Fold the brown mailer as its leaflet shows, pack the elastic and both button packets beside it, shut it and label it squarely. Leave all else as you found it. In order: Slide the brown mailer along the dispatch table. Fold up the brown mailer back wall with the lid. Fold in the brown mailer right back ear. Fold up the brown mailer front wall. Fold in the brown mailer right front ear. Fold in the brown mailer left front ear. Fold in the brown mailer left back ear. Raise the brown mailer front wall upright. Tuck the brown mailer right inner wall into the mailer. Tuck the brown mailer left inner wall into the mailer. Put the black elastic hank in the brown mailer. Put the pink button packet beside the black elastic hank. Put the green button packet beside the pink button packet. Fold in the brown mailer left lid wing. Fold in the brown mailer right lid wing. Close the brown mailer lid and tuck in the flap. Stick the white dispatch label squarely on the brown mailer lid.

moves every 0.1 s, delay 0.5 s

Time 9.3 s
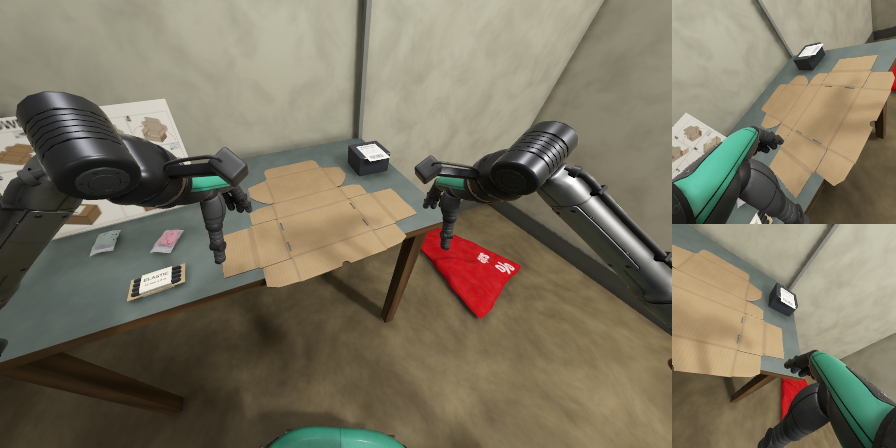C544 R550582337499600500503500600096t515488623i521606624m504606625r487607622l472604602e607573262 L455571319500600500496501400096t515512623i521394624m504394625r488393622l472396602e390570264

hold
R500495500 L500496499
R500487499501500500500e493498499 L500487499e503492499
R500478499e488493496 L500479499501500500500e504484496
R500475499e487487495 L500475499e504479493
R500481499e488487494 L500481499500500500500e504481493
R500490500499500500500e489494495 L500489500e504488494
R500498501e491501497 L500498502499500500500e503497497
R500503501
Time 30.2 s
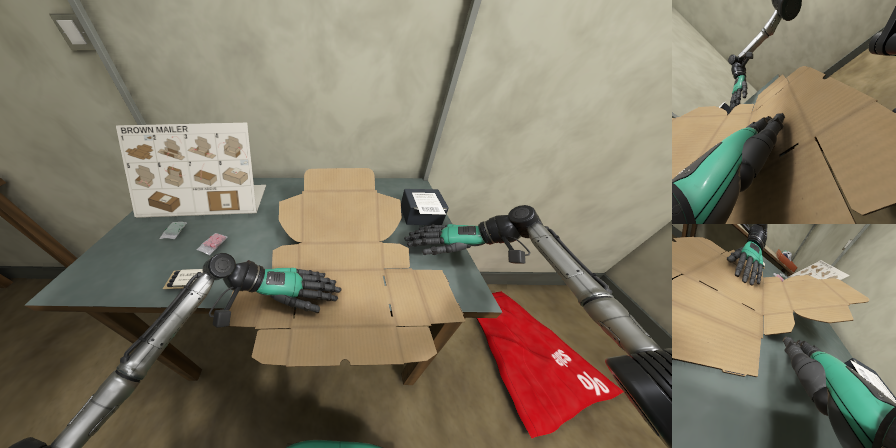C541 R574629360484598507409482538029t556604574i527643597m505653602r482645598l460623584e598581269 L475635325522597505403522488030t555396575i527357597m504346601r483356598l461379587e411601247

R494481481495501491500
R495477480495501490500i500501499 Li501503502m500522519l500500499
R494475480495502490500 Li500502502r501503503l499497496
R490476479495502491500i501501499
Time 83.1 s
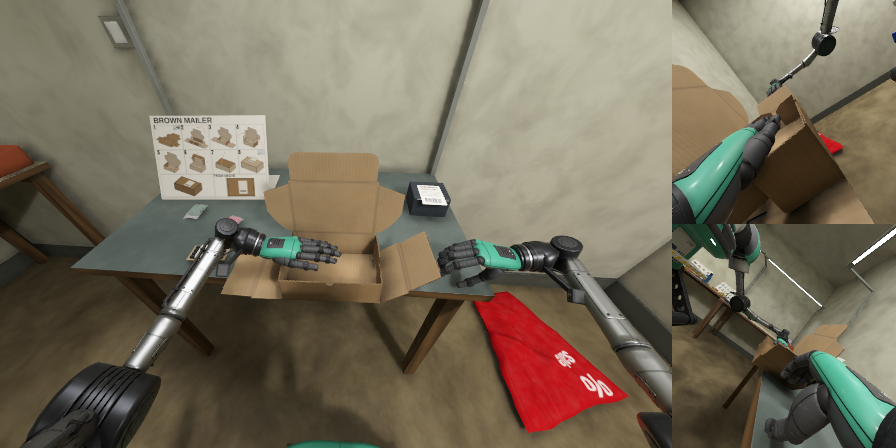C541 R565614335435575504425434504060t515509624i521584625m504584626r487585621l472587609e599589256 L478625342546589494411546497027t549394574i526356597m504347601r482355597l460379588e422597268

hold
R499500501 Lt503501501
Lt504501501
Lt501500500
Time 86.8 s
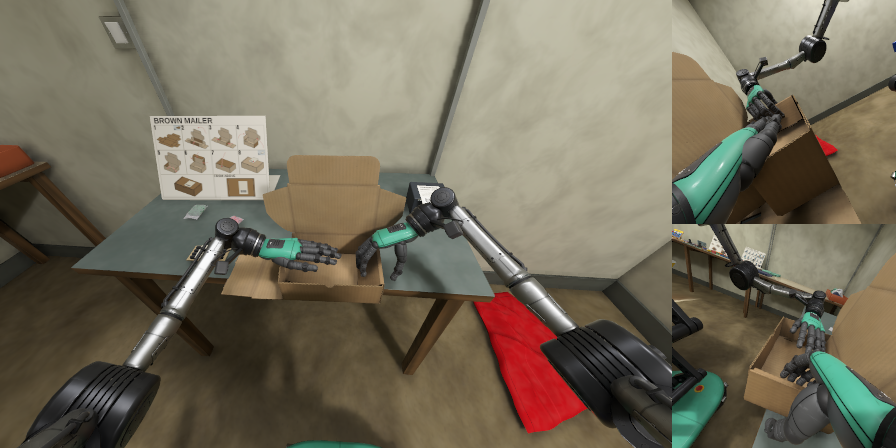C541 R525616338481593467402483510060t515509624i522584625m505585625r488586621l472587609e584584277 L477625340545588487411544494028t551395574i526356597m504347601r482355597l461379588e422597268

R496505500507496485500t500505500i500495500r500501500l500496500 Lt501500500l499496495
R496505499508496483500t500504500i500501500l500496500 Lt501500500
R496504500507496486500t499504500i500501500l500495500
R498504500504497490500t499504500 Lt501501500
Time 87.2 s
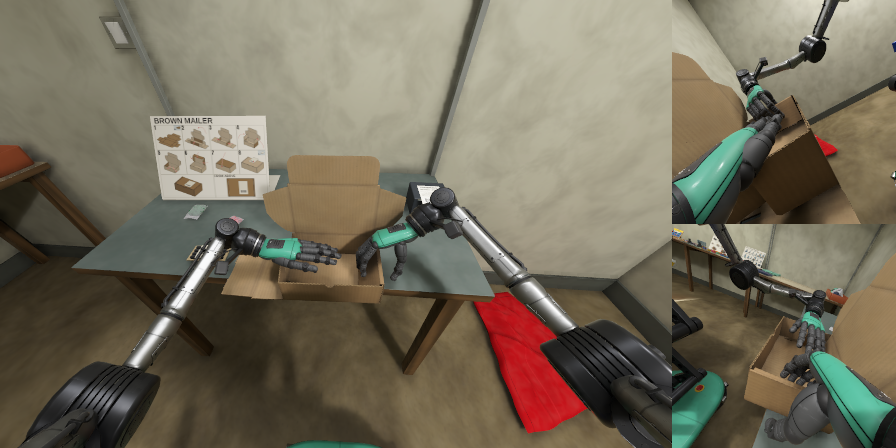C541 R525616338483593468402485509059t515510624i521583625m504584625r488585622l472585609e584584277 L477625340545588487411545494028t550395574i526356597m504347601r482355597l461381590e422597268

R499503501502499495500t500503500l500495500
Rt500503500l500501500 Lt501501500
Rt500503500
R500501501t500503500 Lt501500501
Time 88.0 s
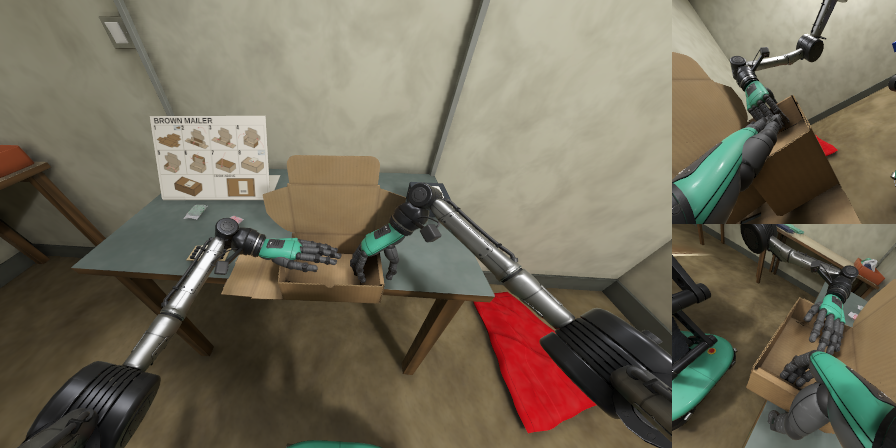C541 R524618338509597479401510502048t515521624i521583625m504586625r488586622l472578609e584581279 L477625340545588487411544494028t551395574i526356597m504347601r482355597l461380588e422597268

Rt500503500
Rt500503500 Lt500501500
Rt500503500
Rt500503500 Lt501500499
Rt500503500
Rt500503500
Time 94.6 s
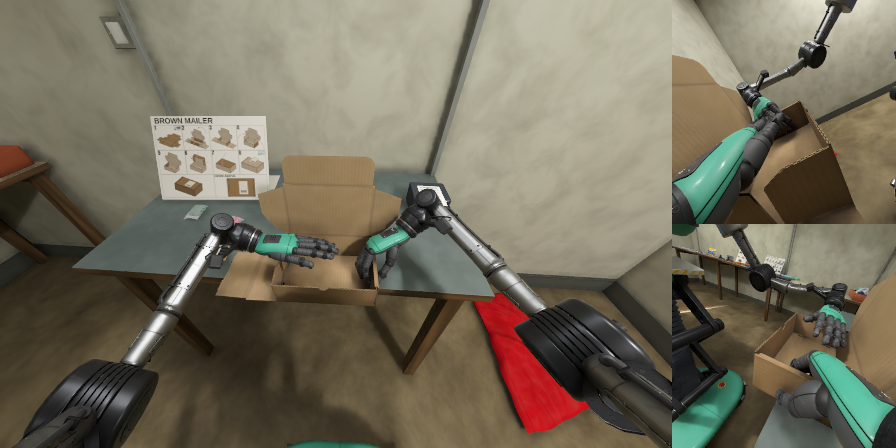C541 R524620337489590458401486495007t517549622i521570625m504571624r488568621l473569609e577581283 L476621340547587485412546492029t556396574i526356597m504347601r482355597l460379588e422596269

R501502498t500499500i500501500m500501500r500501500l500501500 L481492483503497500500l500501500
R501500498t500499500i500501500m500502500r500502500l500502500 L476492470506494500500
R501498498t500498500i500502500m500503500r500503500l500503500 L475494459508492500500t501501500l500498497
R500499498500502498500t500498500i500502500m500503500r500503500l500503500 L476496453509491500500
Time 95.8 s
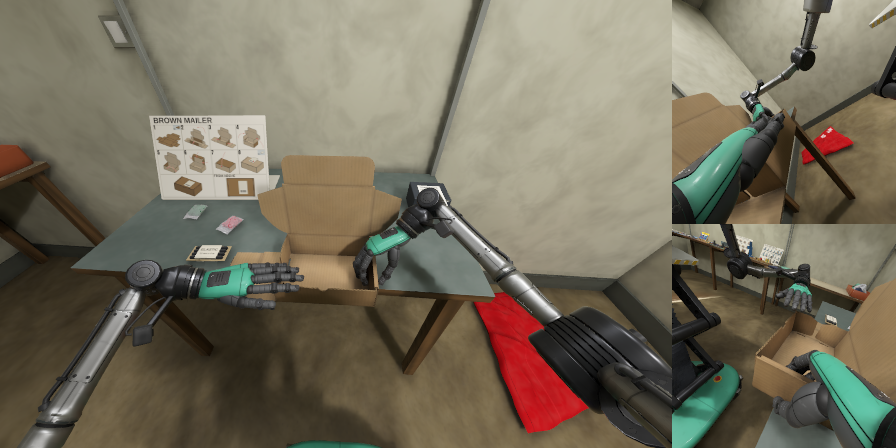C541 R523619335492595469400491499042t516527625i521584626m504585625r488581621l472582610e583583277 L455618312548587509414549484029t556396574i526356597m504347601r482355597l461380589e407601227

Ri500496500m500496500r500497500l499500500 L490505494
R500501501501500500500i500496500m500496500
Ri500496500m500496500r500499500 L500501501
R497501502500500499500i500497500m500496500 L500501500500500500500
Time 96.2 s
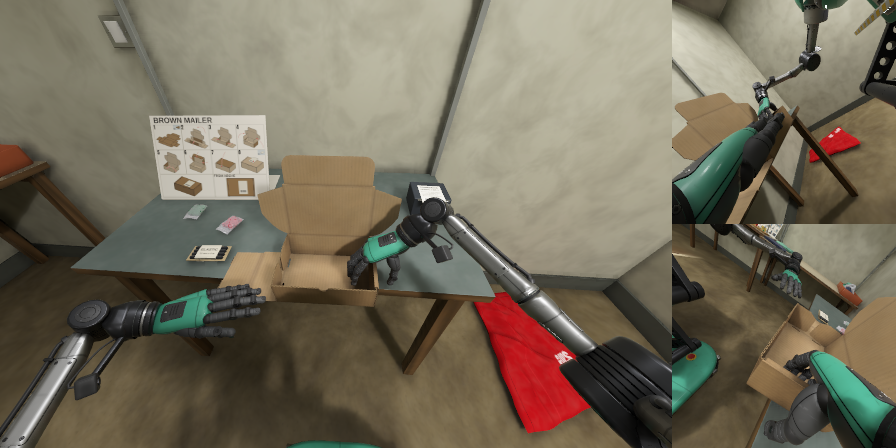C541 R522620336496600496400496504076t515505625i521596626m504598625r488593621l473591608e590586269 L438625303553583515419555479029t556396574i526356597m504347601r482355597l460380589e407599213

R495501504500500497500m500497500
R494501506500500496500
R494501507500500496500
R494502506500500497500
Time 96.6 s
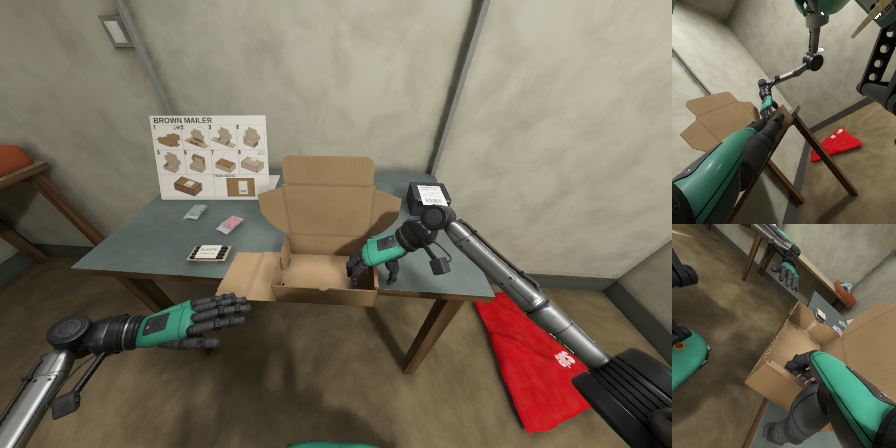C541 R521620336496600501400496505072t515504625i521591625m504593625r488591621l473588609e591587268 L436626301554583514420556478029t556396574i526356597m504347601r482355597l460380589e407598212

R496504505500500498500
R498507502
R499508501500500499500
R500509500
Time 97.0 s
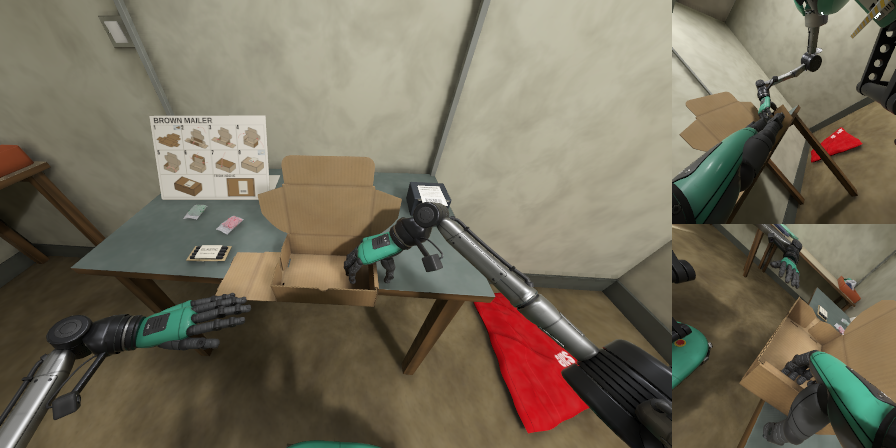C541 R519621338501600500400501505070t515504625i521590626m504590625r488590621l473589609e588586271 L436626301554583515420556478029t556396574i526356597m504347601r482355597l460380589e407598212

R501512500
hold
hold
hold
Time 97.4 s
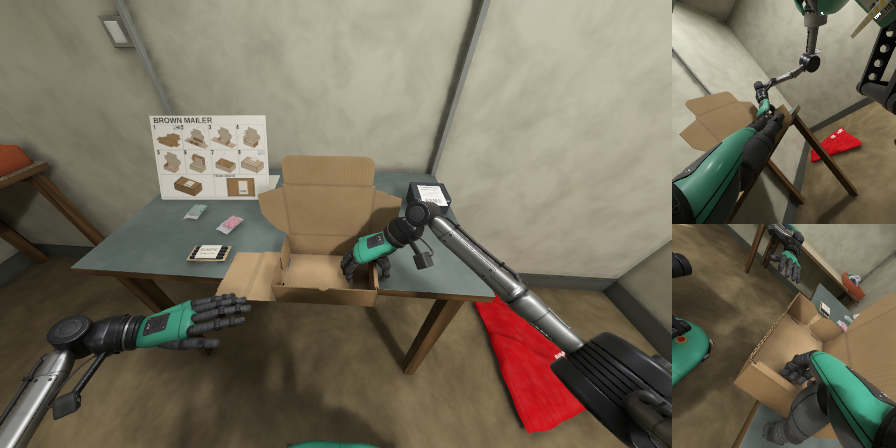C541 R518623340503600501400503505070t515504625i521589626m504589625r488590621l473589609e586586273 L436626301554583515420556478029t556396574i526356597m504347601r482355597l460380589e407598212

Lt503502501i500502502m500500501
R501511499m500502501 Lt518519512i499510511m500506507r501502503l501500500
Ri500501500 Lt521547530i497521519m500519516r502510510l502500500
Lt500575544i496529522m500534520r503518515l505505506
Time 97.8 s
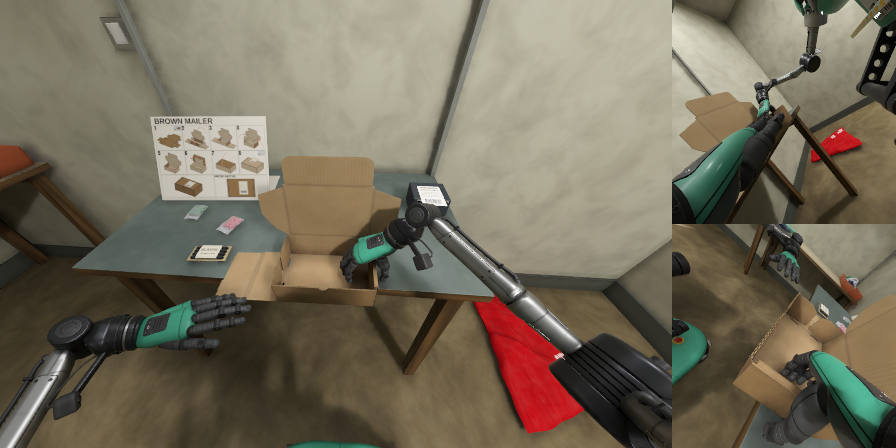C541 R518623340501600501400501505069t515504625i521589625m504588625r488590621l473589609e586586273 L436626301554583515420556478029t556396574i526356597m504347601r482355597l460380589e407598213

Lt457589539i496527516m500533515r504529518l507508508
Rm499503502 Lt444571520m500527507r503526514l508510508
Lt459540504i499508503r502519508
Lt483518497
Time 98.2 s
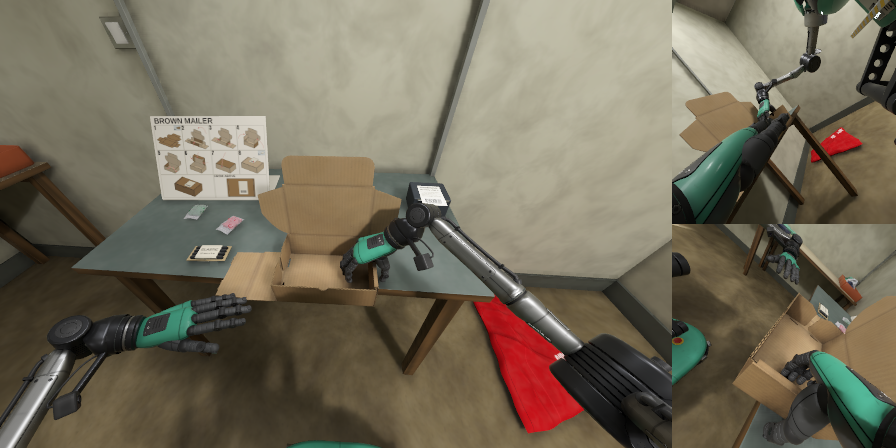C541 R518623340500600501400500505069t515504625i521589625m504588625r488590621l473589609e586586273 L436626301554583515420556478039t573414587i525366608m504355610r483358601l462381590e407598213

Ri500502501m499504502 Lt494507498l501503502
Lt493503499l501501501
Ll501501501
Ri500503500m499505502 Ll501502501
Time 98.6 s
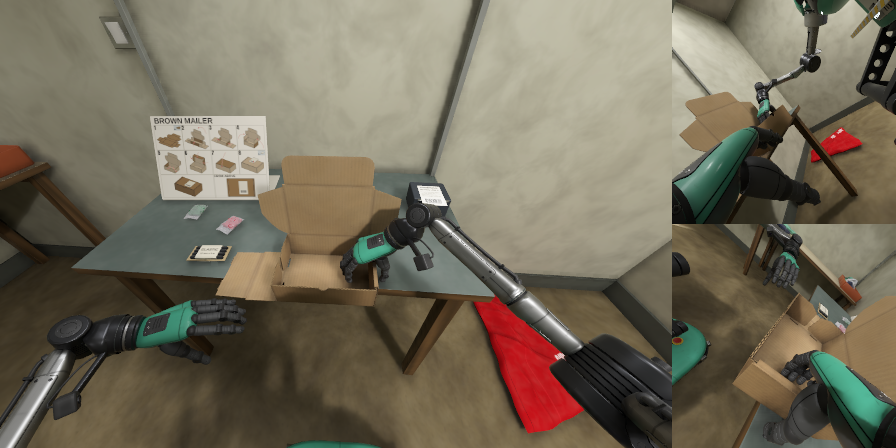C541 R518623340500600501400500505069t515504625i521588625m504588625r488590621l473589609e586586273 L436626301554583515420556478096t525505625i521393623m504392625r487390621l470392599e407598213

Ri500503499m499505501 Lt499500500
L496507505503499498500t500495501i500511501m500507500r500506500l500505503
L489519510508496494500t500489501i500516501m500512500r500512500l500508505
L484529514513494490500t500488501i500515501m500513500r500512500
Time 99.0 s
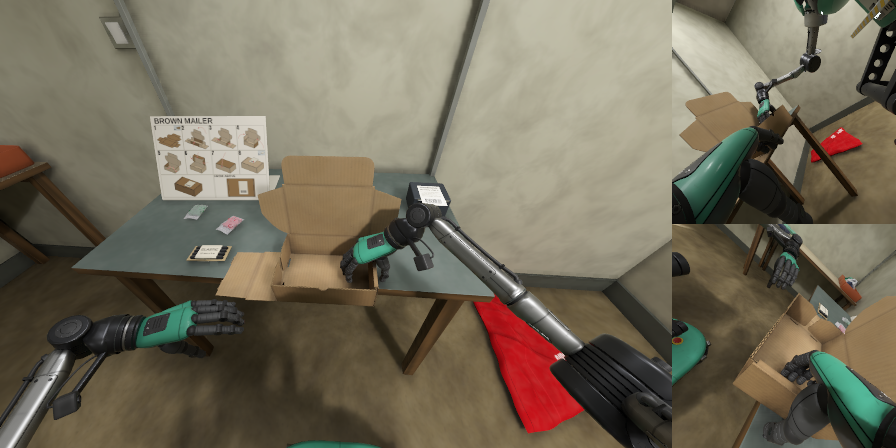C541 R518623340500600501400500505069t515504625i521589626m504588625r488590621l473589609e586586273 L436626301554583515420556478096t516512623i521394624m504394625r487393621l471394601e407598213

Rm499505502 L483532516515494489500t500487500i500507500m500513500r500512500l501506503
L483532516515494490500m500507500r500510500l501507503
L483532516514494490500t500489500i500508500r500508500l501509503
L486529518512495492500t500498500i500503500m500502500r500501500l500501500
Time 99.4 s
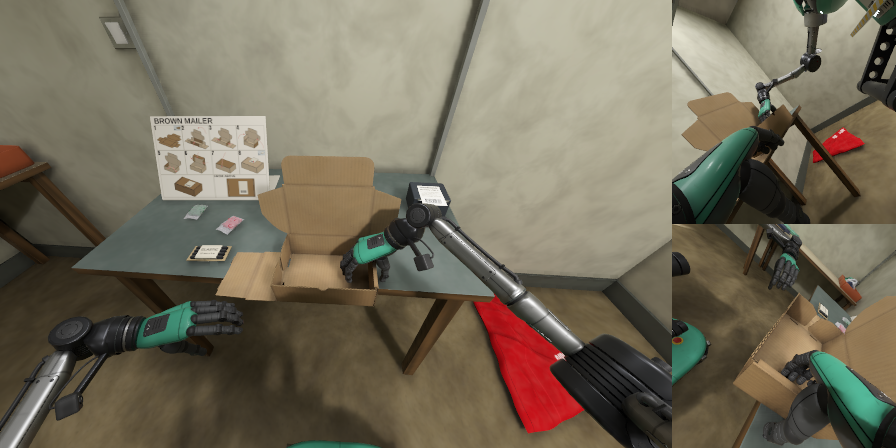C541 R518623340500600501400500505070t515504625i521589625m504589625r488590621l473589609e586586273 L434629303556580520422560479089t515507624i521405625m504400625r487400622l472399604e409600214

Rm499506502 L491521522509496494500t500493500i500505500m500503500r500502500l500502501
L496512525505497497500t501480498i500510500m500507500r500501500l500502500
L499505528t500498500i500501500m500501500l500504501
L501501527t500506500i500496500m500501500
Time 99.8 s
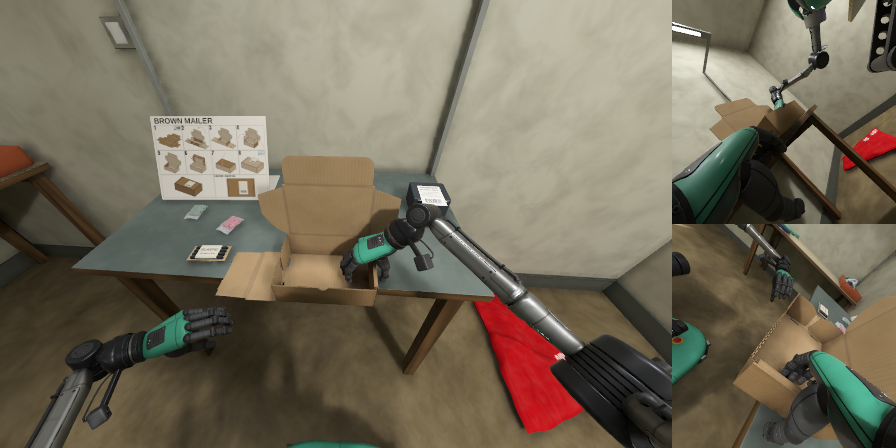C541 R518623340501600502400500505069t515504625i521589625m504589625r488590621l473589609e586586272 L426642310565564541434575488065t515493624i521414625m504412625r487414621l473409609e414604222

L501500524m500499500
Rm499507502 L501494516500501501500
L501481508500502500500
L502469502500503500500
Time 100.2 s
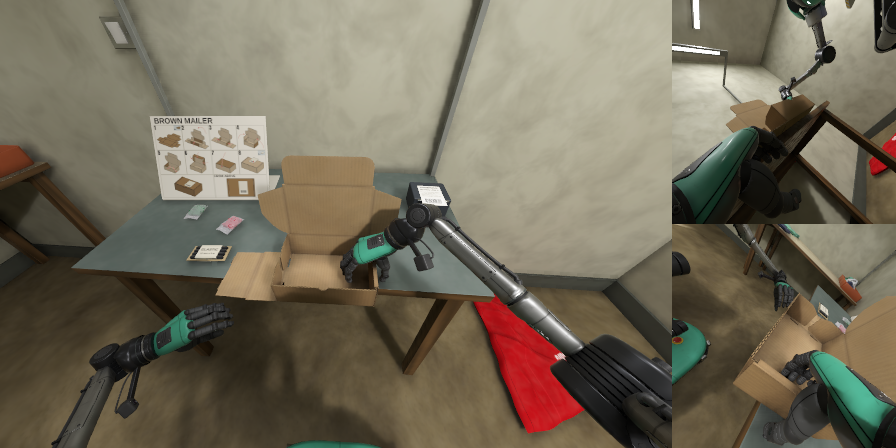C541 R518623340501600502400501505070t515504625i521589625m504589625r488590621l473589609e586586272 L424647320567555550440580492045t516479624i521422625m504417625r487415622l473413609e415605236

L503462500500504500500
L506459501500505500500
Rm499507503 L511459502500505500500
Ri500503501 L516461502500507500500e496499495
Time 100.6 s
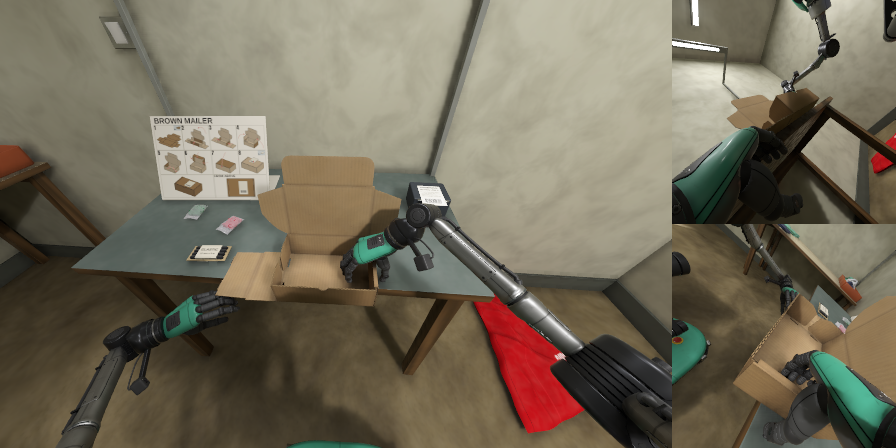C541 R518623340501600501400500504070t515504625i521589625m504589625r488590621l473589609e586586272 L424644326567556549439579493059t515490624i521416625m504416625r487415622l472413609e415604241

L520463502499508500500e495498500
Ri500499500m499508502 L521465503499510500500e495498505
Ri500497499m499509502 L521468503499511501500e496497511
L518475504498513502500m499498501e493494518
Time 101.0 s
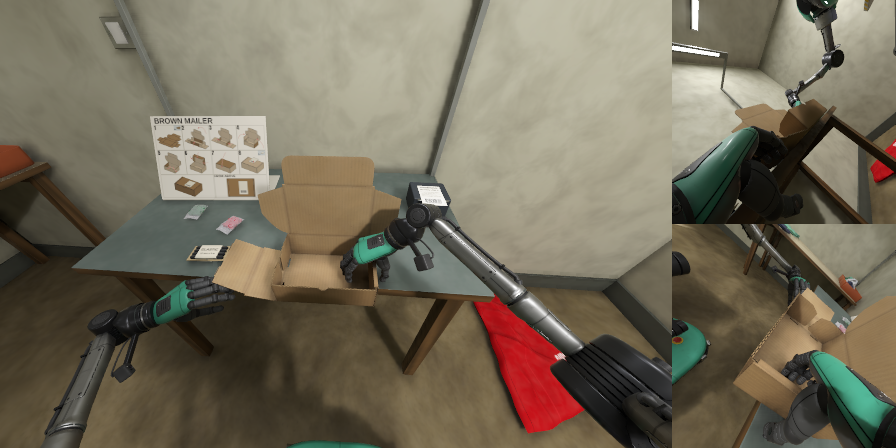C541 R518623340501600502400501505070t515504625i521590625m504589625r488590621l473589609e586586272 L428627326570556544438579497059t515490624i521416625m504416625r487415622l472413609e414604236

Ri500498500 L513483505497516504500
Rm499509502 L507490506496517505500
Rm499509502 L506491507496518505500m500498500
L507491510494516506500e487481533
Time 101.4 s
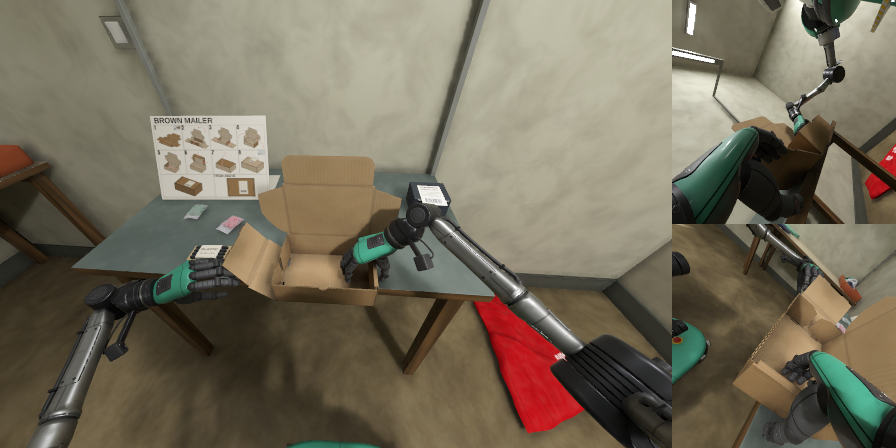C541 R518622340501600502400500505070t515504625i521591625m504588625r488590621l473590609e586586272 L436613326574558534437578504059t515490624i521416625m504417625r487415622l472413609e412603238

Rm498510502 L509490514492513508500e488479533
Ri500501500 L511489519490509510500e495480534
L515487526488505511500
L513490524490502510500m500499500
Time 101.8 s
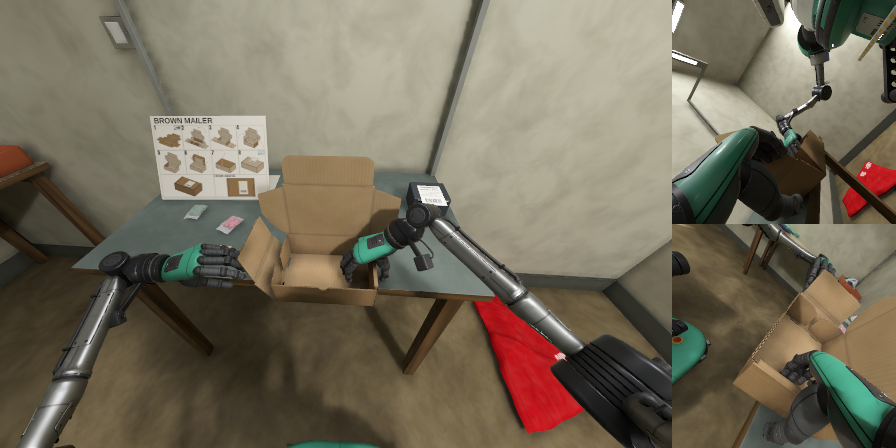C541 R518623340501600502400501505069t515504625i521589625m504588625r488590621l472590609e586586272 L441607327576564513435574516059t515491624i521416625m503416626r487415622l472413609e408599250

R501512500m499511502 L507495514495500506500
hold
hold
hold
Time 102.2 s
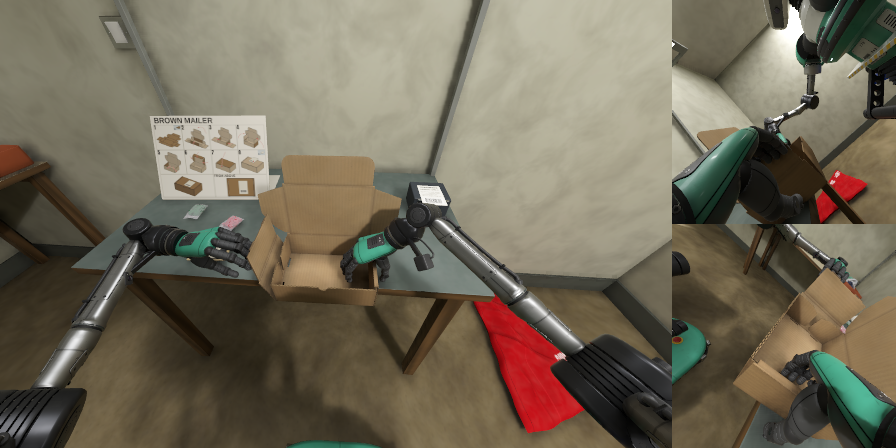C541 R518623340501600502400501505069t515504625i521589625m504589625r488590621l472590609e586586272 L445603333568573493429568515060t515491624i521416625m504415626r487415622l472413609e406590265

hold
Rm498511502 L512499506500498500500m501500499
L523497509499496500500
L529500507499495499500
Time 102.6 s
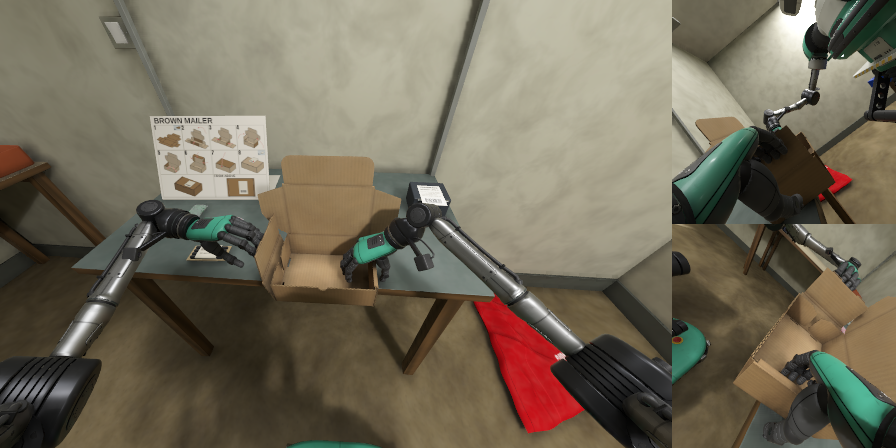C541 R518623340501600502400500505070t515504625i521590625m504589625r488590621l472590609e586586273 L447602336564576489425565513060t515491624i521416625m504415626r487415622l472413609e407588268

Ri500499500 L529504503499495498500
Rm498511502 L526507500499495501500
L524509499498496506500m499500501
L520510499497498511500m499499501
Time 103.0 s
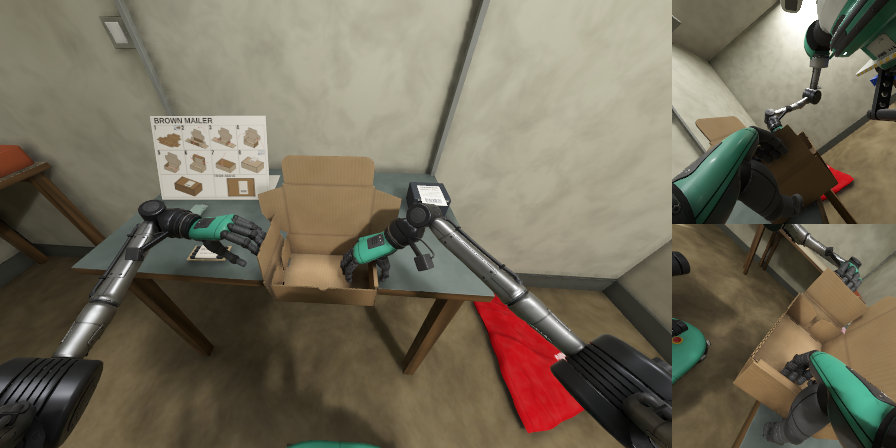C541 R518623340501600502400500505070t515504625i521590625m504589625r488590621l472590609e586586273 L451601338565576491425565510060t515491624i521416625m505416625r487415622l472413609e408589269

Rm498512502 L517511500496499515500i500498500
L511510501495500517500i500499500m500497501
Rm498512502 L507510502494501518500
L505509503493502518500m500498501
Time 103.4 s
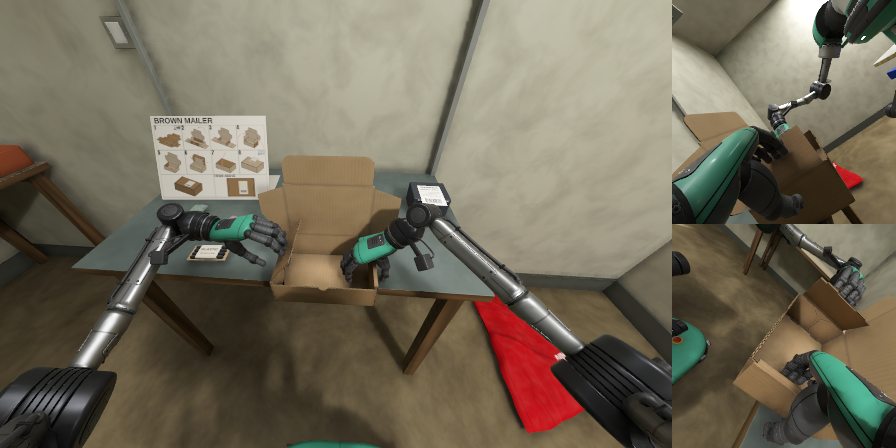C541 R518623340501600502400500505070t515504625i521589625m504589625r488590621l472590609e587586273 L462603338563577494423564504059t515491624i521417625m505417624r487415622l472413609e411593266

Rm498512502 L503509503492503517500
L500511503492503515500
L497514504491502513500
Rm498512502 L494517504489502511500m500501500
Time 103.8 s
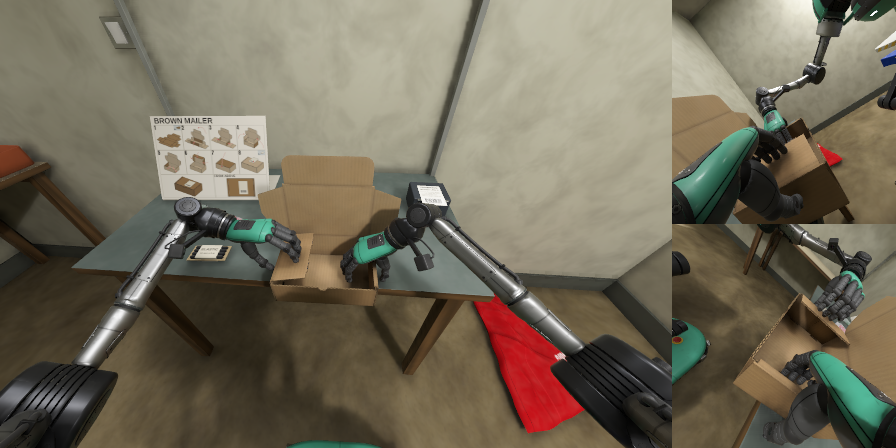C541 R518623340500600502400500505070t515504625i521589625m504589625r488590621l472590609e586586273 L466607338544589488411545500060t515491624i521415625m504415625r487415622l472413609e410591269

L492518505489502510500
L493513504493502506500m500502500
L497506502497501503500
L499502501r500502500
